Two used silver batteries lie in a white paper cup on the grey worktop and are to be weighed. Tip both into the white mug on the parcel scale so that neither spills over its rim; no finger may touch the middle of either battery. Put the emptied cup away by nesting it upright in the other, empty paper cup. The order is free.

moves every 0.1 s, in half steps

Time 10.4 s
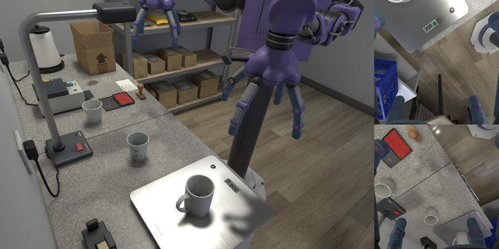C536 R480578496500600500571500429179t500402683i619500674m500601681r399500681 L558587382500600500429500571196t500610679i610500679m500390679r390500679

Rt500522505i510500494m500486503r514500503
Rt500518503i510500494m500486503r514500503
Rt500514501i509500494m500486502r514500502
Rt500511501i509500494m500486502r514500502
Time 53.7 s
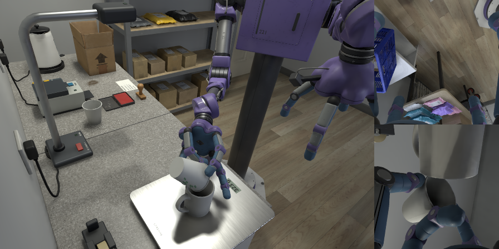C536 R519621354487513402572433482060t500462678i639500661m500541680r526500613 L597584365516599505427508568196t500610679i610500679m500390679r390500679

R504498502489496527500
hold
hold
hold
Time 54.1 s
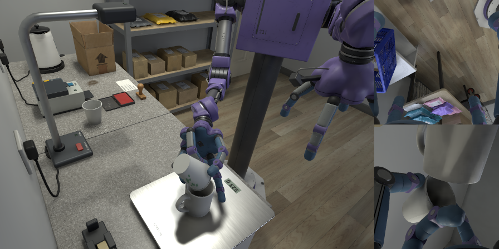C536 R520620355488507401580441486059t500462678i639500661m500541680r526500613 L597584365516599505427509568196t500610679i610500679m500390679r390500679

R500478500
R500462500
R500486500
R500524500
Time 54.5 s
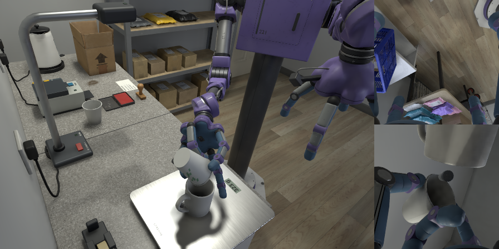C536 R520616355488507401579441486058t500463678i639500661m500540680r526500613 L597584365516599505427508568196t500610679i610500679m500390679r390500679

R500512500
R500478500498500501500
R500490500
R500522500
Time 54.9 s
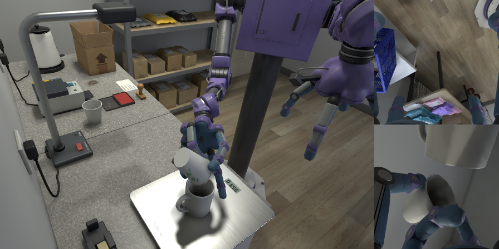C536 R520616355488506401580441486056t500464678i639500661m500539679r526500613 L597584365516599505427509568196t500610679i610500679m500390679r390500679

R500510500
R500476500
R500490500
R500526500
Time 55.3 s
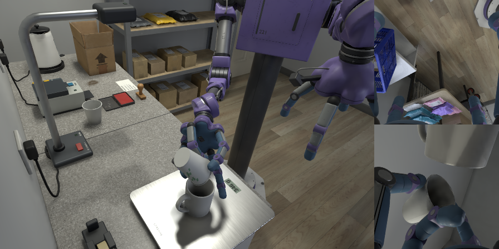C536 R520616355488506401580441486055t500464677i639500661m500539679r526500613 L597584365516599505427509568196t500610679i610500679m500390679r390500679

R500534500
hold
hold
hold
